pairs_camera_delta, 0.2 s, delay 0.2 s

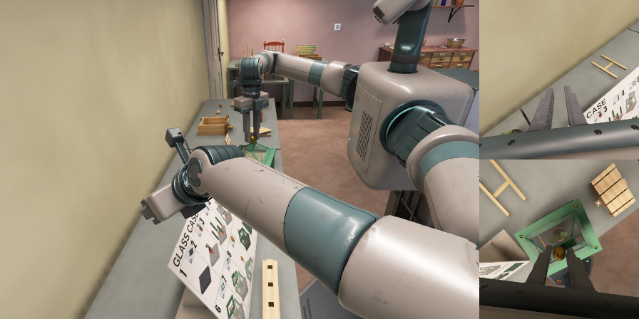R 48 -84 1083, 4 87 49, 79 -33 52, 32. L -182 105 598, -58 35 74, 62 -41 68, 22. Base. Camera 724, -4 -87 -49

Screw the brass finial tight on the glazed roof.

R: position x=+1 y=+0 z=+0 rotation rx=-2.2 ry=-51.4 rz=-28.8 | L: position x=+0 y=+0 z=+0 | base forward=+0 left=+0 turn_left=+0.0
